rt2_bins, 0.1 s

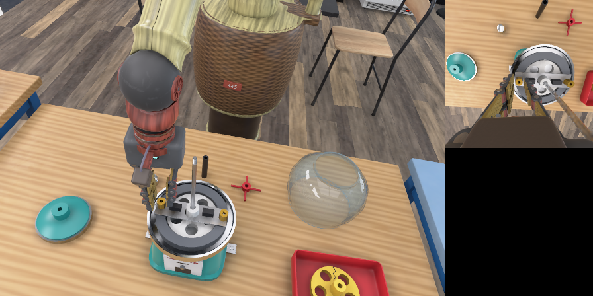R 725 -29 887, 0 0 -100, -20 98 0, 24. Base. Camera 1051 135 1422, -68 -11 -73, -26 96 9

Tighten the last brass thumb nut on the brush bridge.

0 128 128 128 128 127 165 209 128 128 128
